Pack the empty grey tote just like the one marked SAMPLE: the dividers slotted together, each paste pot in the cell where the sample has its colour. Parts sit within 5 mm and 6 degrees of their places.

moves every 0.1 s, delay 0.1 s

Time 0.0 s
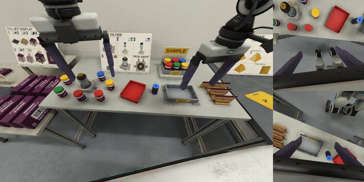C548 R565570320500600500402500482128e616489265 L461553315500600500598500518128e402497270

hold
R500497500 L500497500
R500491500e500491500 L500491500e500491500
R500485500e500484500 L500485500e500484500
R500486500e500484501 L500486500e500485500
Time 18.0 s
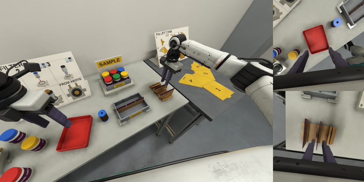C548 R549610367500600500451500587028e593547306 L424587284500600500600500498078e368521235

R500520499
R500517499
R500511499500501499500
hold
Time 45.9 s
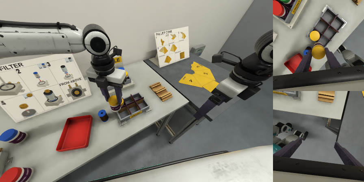C548 R576587300501600500588499548128e635534256 L477589315499600499596501472050e407513281

L558503526e557507519
L554506524e555510514
L545510520e548512509
L534512516e535512504
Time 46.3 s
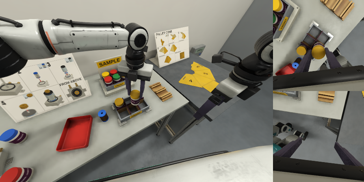C548 R576587300500600500588499548128e635534256 L501591325499600499596501472050e433516290

L519512510e519510502
L507511505e506507501
L501507502
hold
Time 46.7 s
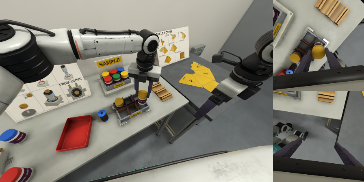C548 R576586300500600500588500548128e635534256 L508596328500600500596500472050e444520291

hold
hold
L499501502
L499504502
L499510501
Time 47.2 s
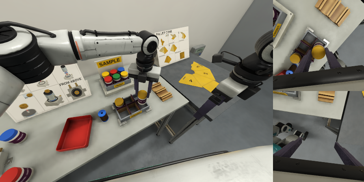C548 R576587300500600500588500548128e635534256 L508597329500600500596500472050e444521291

L500516500
L500521500
L500524500
L500523500
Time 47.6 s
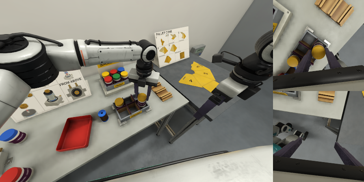C548 R576587300500600500588500548128e635534256 L508605329500600500596500472050e444524292

L500518500
L500512500
L500508499500500500511e501501500
hold
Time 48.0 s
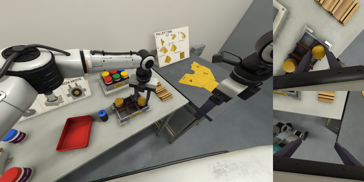C548 R576587300500600500588500548128e635534256 L508612329500600500596500472050e444529292

hold
hold
hold
hold
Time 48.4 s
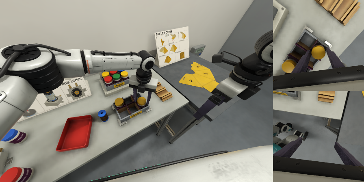C548 R576587300500600500588500548128e635534256 L508612329500600500596500472061e444529292

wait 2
L500492501
L500480500
L496464498
L488455494500500500516
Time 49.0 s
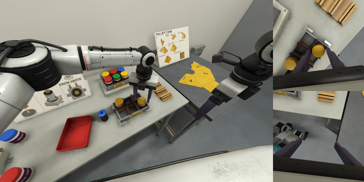C548 R576587300500600500588500548128e635534256 L508606329500600500596500472061e444527292

L469467485e464475494
L451487475e445481490
L442498470e438490486
L441500470e440493481
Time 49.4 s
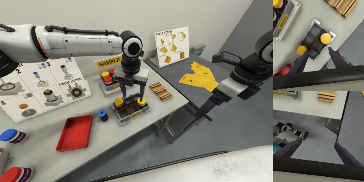C548 R576586300500600500588500548128e635534256 L492595321500600501596500472077e428517289

L441501470e441495475
L441501469e445498471
L441501469e447501466
L441501469e449503460
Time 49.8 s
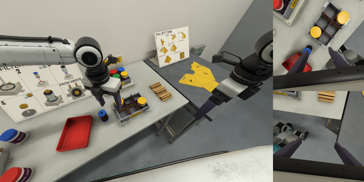C548 R576587300500600500588500548128e635534256 L466595308501600501596500472077e402515278

L441501470e451505454
L441501469e455508449
L441501469e460510444
L440501469
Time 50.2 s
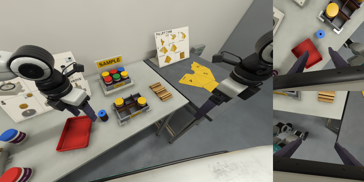C548 R576587300500600500588500548128e635534256 L438595293501600501596499472077e375518251

L441501469
L442502468
L443501466
L445501462
